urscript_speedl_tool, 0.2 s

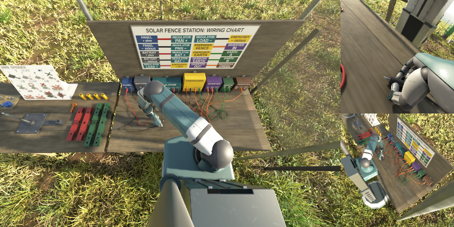R -78 901 348, 26 96 11, 42 0 -91, 3, tips 18 33 105, 18 58 107, 6 43 67. Base. Head 0 64. Camera 896, 0 90 44, 100 0 0

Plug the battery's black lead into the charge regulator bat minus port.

speedl(in_tool([0.001, 0.011, 0.000, -0.11, 0.33, 0.33]), a=5)
rq_move(249)
set_thumb([-0.001, -0.008, 0.004])
set_index([-0.004, 0.007, 0.008])
set_middle([0.000, 0.000, -0.005])
set_base([0.000, 0.000, 0.00])
set_head([0.00, 0.00])
